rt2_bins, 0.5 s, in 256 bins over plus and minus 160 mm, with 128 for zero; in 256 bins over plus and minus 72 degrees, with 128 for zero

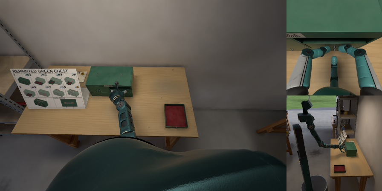R 638 -108 78, 62 -32 -72, -71 -61 -35, 28, tips 0 -21 152, 20 11 152, -20 12 153. Base. Head -26 57. Camera 91 -29 876, 49 -23 -84, -43 -90 0

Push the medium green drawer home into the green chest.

0 81 106 127 131 132 128 188 128 124 129 131 129 128 126 129 128 128 128 128 128 128
